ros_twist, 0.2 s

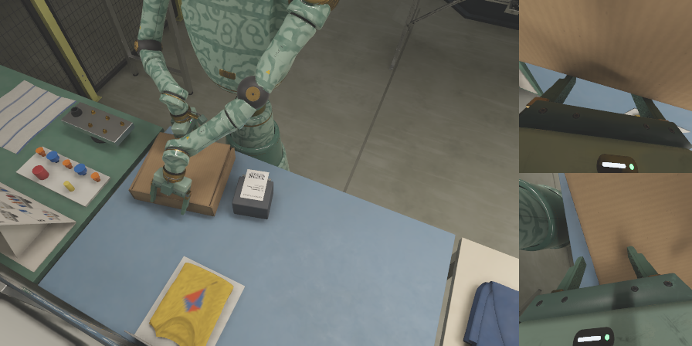R 299 -79 90, 3 16 -99, 98 20 6, 75. L 540 -37 55, 43 -13 -90, -9 98 -18, 100. Base. Camera 900 502 1060, -49 -26 -83, -43 90 -3

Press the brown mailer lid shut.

right_twist: {linear: {x: 0.004, y: 0.001, z: -0.017}, angular: {x: -0.10, y: 0.17, z: 0.00}}
right_gripper: {position: 0.075}
left_twist: {linear: {x: 0.000, y: 0.000, z: 0.000}, angular: {x: 0.00, y: 0.00, z: 0.00}}
left_gripper: {position: 0.100}
cmd_vel: {linear: {x: 0.000, y: 0.000}, angular: {z: 0.00}}
